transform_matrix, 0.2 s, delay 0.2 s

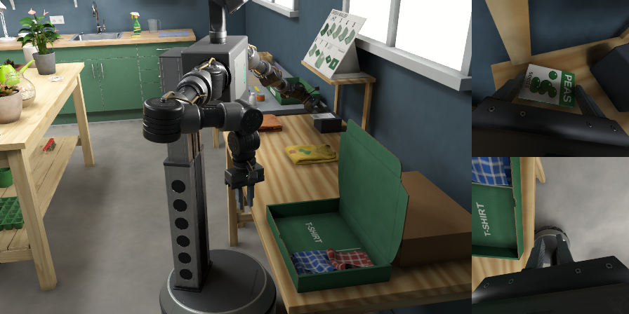R 237 -496 972, 0 0 -100, -77 -64 0, 24. L 457 777 837, 77 -17 -62, -22 -98 0, 98. Base. Camera 459 -1657 1658, -19 89 -41, 98 20 -2
right matrix: 0.641 -0.768 0.003 0.237 -0.768 -0.641 0.002 -0.496 0.001 -0.003 -1.000 0.972; gripper: 0.024
left matrix: 0.605 -0.216 0.766 0.457 -0.135 -0.976 -0.168 0.777 0.785 -0.001 -0.620 0.837; gripper: 0.098
base: 0.000 0.000 0.000

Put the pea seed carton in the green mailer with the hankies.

right matrix: 0.641 -0.768 0.003 0.237 -0.768 -0.641 0.001 -0.497 0.001 -0.003 -1.000 0.972
left matrix: 0.606 -0.215 0.766 0.453 -0.135 -0.977 -0.167 0.778 0.784 -0.002 -0.620 0.841; gripper: 0.093
